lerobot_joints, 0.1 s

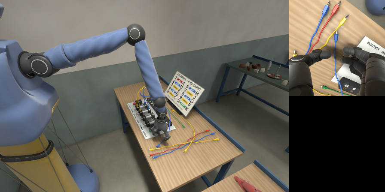R joints -9 109 -100 95 19 13 46, -56 -939 929, -1 0 -100, 71 70 -1, 29, tips 0 -27 158, 15 25 160, -15 25 160. Torso joints 924. Base. Camera -796 -773 1847, 82 -6 -57, -8 -100 -2
{"j1.pos": -9.2, "j2.pos": 108.6, "j3.pos": -100.4, "j4.pos": 95.4, "j5.pos": 19.0, "j6.pos": 12.7, "j7.pos": 46.4, "grip.pos": 19, "thumb_x.pos": 0.0, "thumb_y.pos": -26.7, "thumb_z.pos": 158.3, "index_x.pos": 15.2, "index_y.pos": 24.7, "index_z.pos": 160.0, "middle_x.pos": -15.2, "middle_y.pos": 24.7, "middle_z.pos": 160.0, "t1.pos": 923.9, "forward.pos": 0.0, "left.pos": 0.0, "turn_left.pos": 0.0}

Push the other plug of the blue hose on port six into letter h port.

{"j1.pos": -9.0, "j2.pos": 106.4, "j3.pos": -101.2, "j4.pos": 95.0, "j5.pos": 19.5, "j6.pos": 11.0, "j7.pos": 47.0, "grip.pos": 19, "thumb_x.pos": 0.0, "thumb_y.pos": -26.7, "thumb_z.pos": 159.1, "index_x.pos": 15.2, "index_y.pos": 24.6, "index_z.pos": 160.0, "middle_x.pos": -15.2, "middle_y.pos": 24.6, "middle_z.pos": 160.1, "t1.pos": 923.8, "forward.pos": 0.0, "left.pos": -0.1, "turn_left.pos": 0.0}
